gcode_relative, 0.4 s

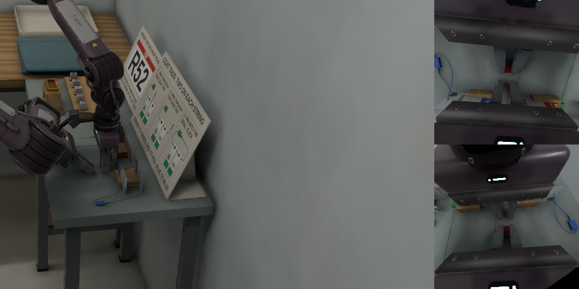R 471 37 16, 71 0 -70, 0 -100 0, 13. L 512 38 17, 1 0 -100, 0 100 0, 15. Base. Camera 196 -1566 1050, 31 81 -50, 95 -30 12

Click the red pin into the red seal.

T1 G91 G1 X0.0 Y0.0 Z0.0 A0.0 B0.0 C0.0 S0.1
T2 G91 G1 X8.2 Y0.4 Z-0.6
